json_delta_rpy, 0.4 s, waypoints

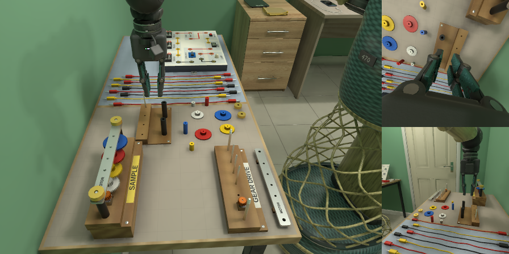R 809 -20 139, 0 1 -100, 99 -13 0, 22. Camera 817 577 499, -14 -75 -65, -98 18 1

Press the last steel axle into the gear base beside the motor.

{"arm": {"position": {"x": 31.0, "y": -53.7, "z": -30.0}, "rotation": {"roll": -0.1, "pitch": -0.2, "yaw": 0.0}}}
